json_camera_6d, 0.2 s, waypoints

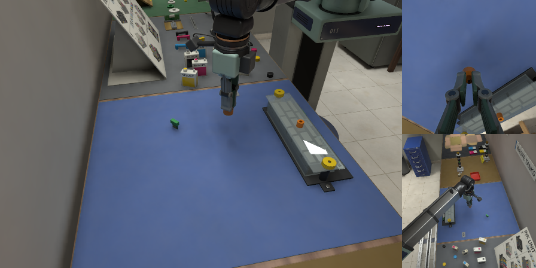R 63 -73 638, 2 75 66, 51 -58 64, 8. Base. Camera 480, -2 -75 -66
{"arm": {"position": [0.063, -0.073, 0.638], "rotation": [-0.861, -0.324, 0.391, 0.507, -0.579, 0.638], "gripper": 0.008}, "base": [0.000, 0.000, 0.000]}

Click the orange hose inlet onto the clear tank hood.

{"arm": {"position": [0.152, -0.070, 0.632], "rotation": [-0.862, -0.320, 0.394, 0.507, -0.582, 0.636], "gripper": 0.006}, "base": [0.000, 0.000, 0.000]}
